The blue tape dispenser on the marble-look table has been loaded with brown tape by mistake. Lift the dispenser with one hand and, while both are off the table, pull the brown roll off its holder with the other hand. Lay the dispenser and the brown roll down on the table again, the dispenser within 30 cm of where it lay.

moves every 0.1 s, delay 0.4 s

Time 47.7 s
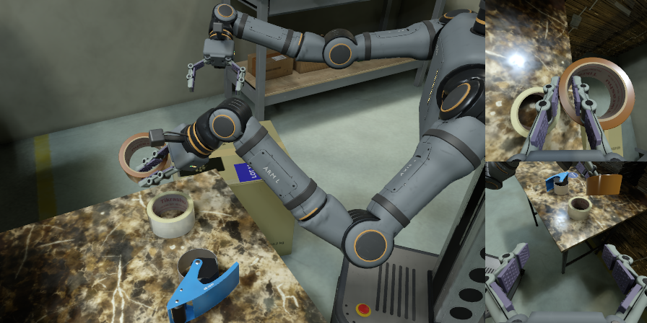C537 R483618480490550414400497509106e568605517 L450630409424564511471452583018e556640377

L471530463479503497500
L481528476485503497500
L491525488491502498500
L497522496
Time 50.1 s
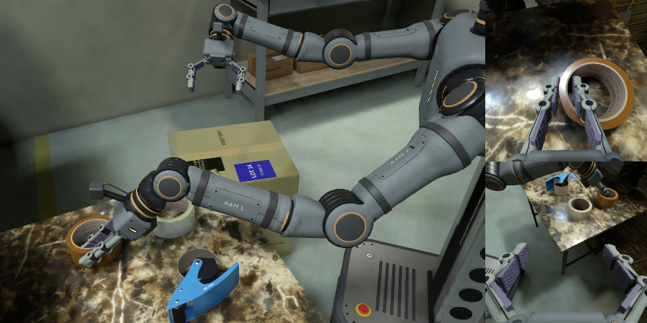C537 R483618480490550414400497509106e568605517 L426653381426565482477500597021e548635386

hold
hold
hold
L502497501
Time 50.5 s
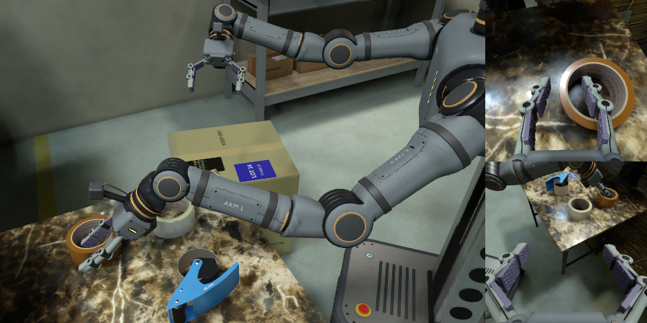C537 R483618480490550414400497509106e568605517 L426654381426565482477500597049e548635386

L503496501
L504492502
L507485502
L509476503
L514468503
L518462504
L522460505
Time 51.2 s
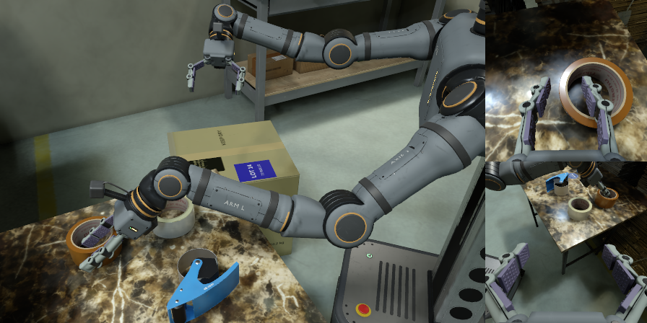C537 R483618480490550414400497509106e568605517 L427652381426565482477500597049e548636386

L522463506
L519471505
L513480503
hold
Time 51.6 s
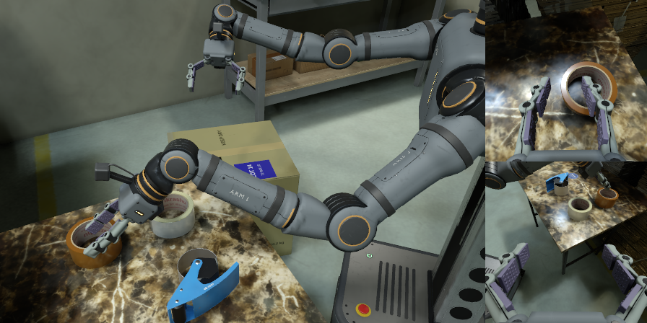C537 R483618480491550414400497509106e568605517 L431642382426565482477500597049e549635383

L503495501
hold
hold
hold
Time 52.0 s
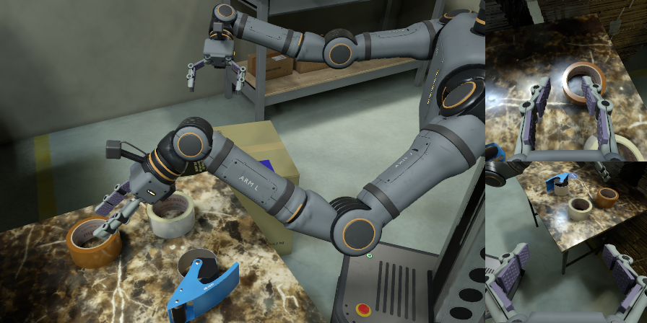C537 R483618480490550414400497509106e568605517 L437633384426565482477500597049e550635380

hold
hold
hold
hold
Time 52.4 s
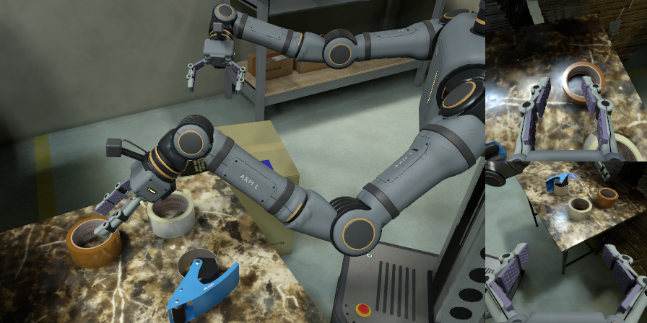C537 R483618480490550414400497509106e568605517 L437633384426565482477500597049e549634380

hold
hold
hold
hold
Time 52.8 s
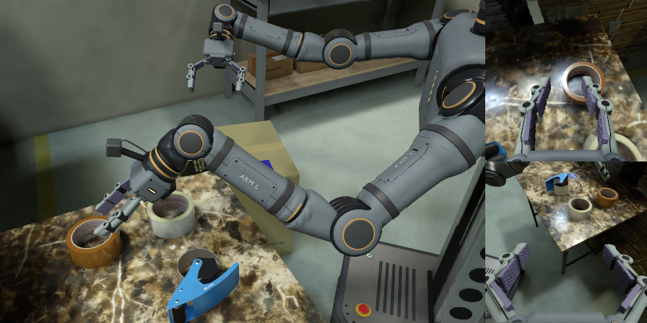C537 R483618480490550414400497509106e568605517 L437633384426565482477500597049e549634380

done
